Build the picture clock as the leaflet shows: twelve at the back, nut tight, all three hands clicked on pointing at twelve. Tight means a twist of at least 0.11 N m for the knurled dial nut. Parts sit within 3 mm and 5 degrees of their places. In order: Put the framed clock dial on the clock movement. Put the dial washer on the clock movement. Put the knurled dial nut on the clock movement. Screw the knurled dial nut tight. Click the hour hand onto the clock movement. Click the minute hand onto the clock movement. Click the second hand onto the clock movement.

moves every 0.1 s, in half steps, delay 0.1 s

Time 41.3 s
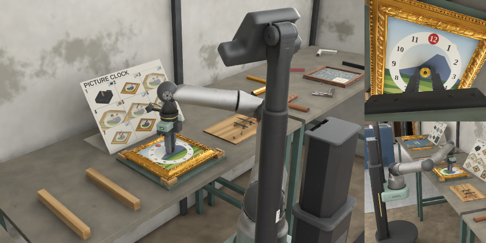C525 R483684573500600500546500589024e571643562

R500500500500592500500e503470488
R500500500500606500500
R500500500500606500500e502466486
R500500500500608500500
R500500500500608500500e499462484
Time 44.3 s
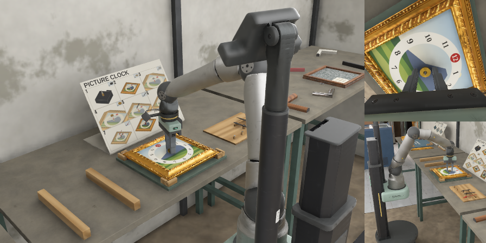C525 R483684573500600500458500591031e551591524

R500502500500412500500
R502502501500394500500e530520530
R500500500500392500500
R499500502500394500500e530528534
R500500500500392500500
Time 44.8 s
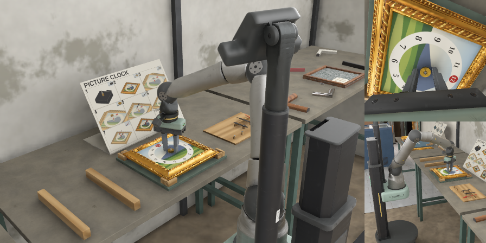C525 R483684573500600501402500518031e559597532

R500500500498392499500e529534536
R500500500498394499500
R500502500500394500500e528538535
R500500500500392500500
R500500500500392500500e523544535
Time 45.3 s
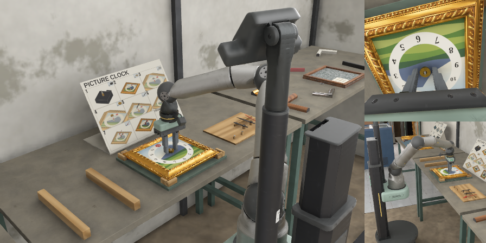C525 R483684573500600500435500424031e566607541

R500500500500394500500
R500500500500394500500e518544533
R498500499500392500500
R500502500500392500500e512546530
R500502500500394500500
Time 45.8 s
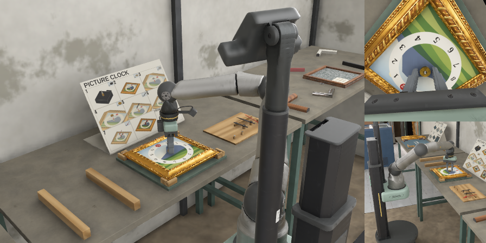C525 R483684573499600500533500406031e571619550

R502502501500394500500e508544526
R500500500500392500500
R500500500500392500500e502542523
R498500499502392501500
R500500500502394501500e500542520
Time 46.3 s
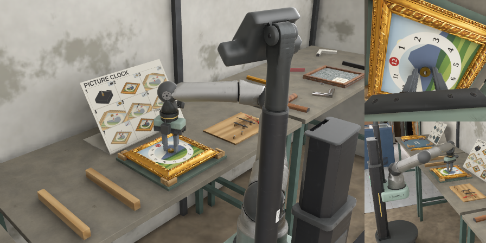C525 R483685573500600500598500480031e573631557

R500500500501394498500
R500502500500392500500e494538517
R500500500500392500500
R502500501500394500500e496534514
R498500499500400500500
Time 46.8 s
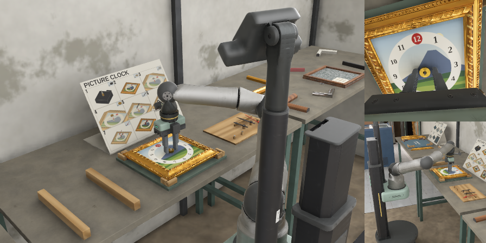C525 R484684573500600500567500574031e572641561

R500502500500438500500e496524509
hold
R500500500500498500500
R500500500500500500469
hold
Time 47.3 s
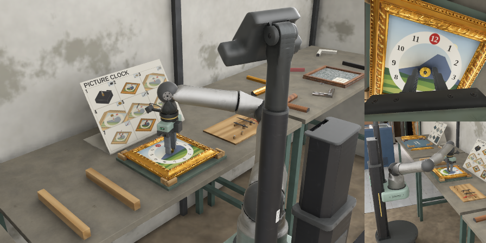C525 R484685573500600500544500590024e571644562

hold
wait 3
R500500500500546500500
R500500500500592500500e503470488
R500500500500606500500
R500500500500608500500e504466486
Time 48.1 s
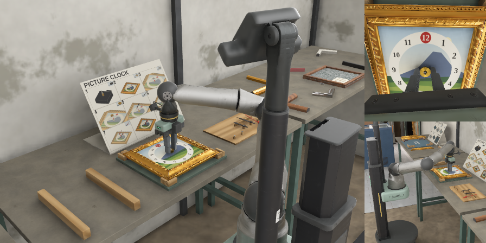C525 R483685573500600500579500561024e572639560

R500500500500608500500
R500500500500608500500e499462484
R500500500500608500500
R499500502500608500500e498462481
R499500502500606500500
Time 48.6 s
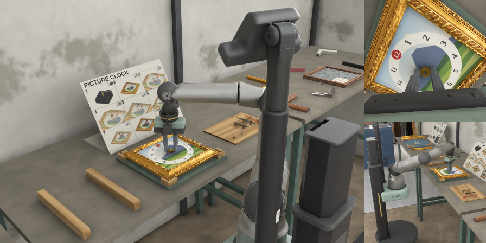C525 R483685573500600500593500463024e572628556

R500500500500606500500e495458478
R500500500500608500500
R500500500500608500500e490458475
R500500500501608498500
R500500500501608498500e485456471
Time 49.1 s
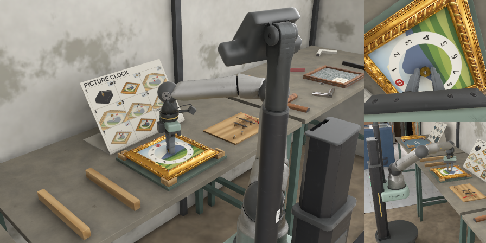C525 R483685573499600500515500401024e570616548

R500500500500606500500
R500500500500606500500e484458468
R500500500500608500500
R500500500500608500500e476460466
R500500500500606500500
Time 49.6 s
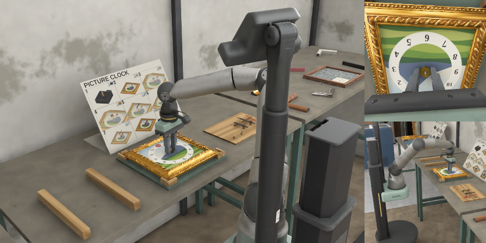C525 R483685573500600500422500437024e565604539

R500500500500606500500e474464466
R500500500500608500500
R500500500500608500500e472470467
R500500500500606500500
R500500500500606500500e471474468
